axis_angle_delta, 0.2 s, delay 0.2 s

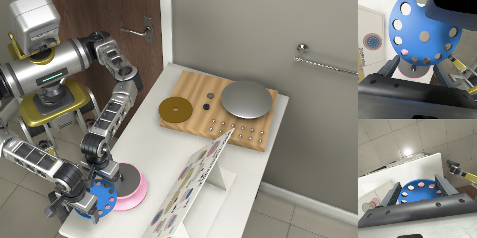R 592 -128 172, 1 -2 -100, -87 -50 0, 87. L 528 -18 170, -1 2 -100, -86 -51 0, 87. Base. Camera 1226 -179 1307, -53 34 -77, 55 84 -1

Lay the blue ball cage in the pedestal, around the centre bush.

right position: -2.8 5.8 -1.0; rotation: 0.14 0.12 0.98 5.4; gripper: 8.3
left position: -3.2 4.5 -0.8; rotation: -0.16 -0.14 0.98 5.0; gripper: 8.3
base: 0.0 0.0 0.0
